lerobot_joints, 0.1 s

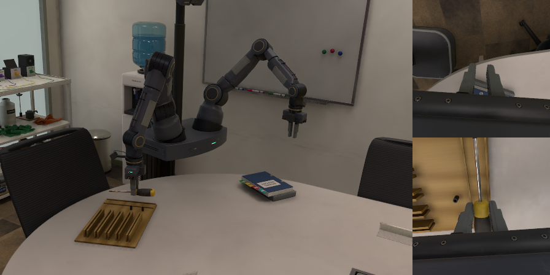R joints 26 35 -46 114 37 27 53, 233 -507 69, 0 2 -100, -56 83 1, 25. L joints 15 32 12 93 -32 58 -78, 495 284 211, 0 0 -100, 100 -1 0, 17. Torso joints 542. Base. Camera 1500 -1588 836, -61 73 -30, 76 65 5
{"right_j1.pos": 25.5, "right_j2.pos": 35.3, "right_j3.pos": -45.7, "right_j4.pos": 113.5, "right_j5.pos": 36.8, "right_j6.pos": 26.9, "right_j7.pos": 53.2, "right_grip.pos": 23, "left_j1.pos": 14.8, "left_j2.pos": 31.9, "left_j3.pos": 12.3, "left_j4.pos": 92.5, "left_j5.pos": -31.6, "left_j6.pos": 58.5, "left_j7.pos": -77.8, "left_grip.pos": 16, "t1.pos": 542.4, "forward.pos": 0.0, "left.pos": 0.0, "turn_left.pos": 0.0}

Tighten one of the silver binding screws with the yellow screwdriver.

{"right_j1.pos": 17.4, "right_j2.pos": 33.1, "right_j3.pos": -49.4, "right_j4.pos": 114.7, "right_j5.pos": 34.3, "right_j6.pos": 34.6, "right_j7.pos": 60.5, "right_grip.pos": 0, "left_j1.pos": 8.1, "left_j2.pos": 33.0, "left_j3.pos": 8.2, "left_j4.pos": 89.8, "left_j5.pos": -28.7, "left_j6.pos": 60.4, "left_j7.pos": -55.5, "left_grip.pos": 46, "t1.pos": 542.3, "forward.pos": -0.2, "left.pos": 0.1, "turn_left.pos": 0.0}
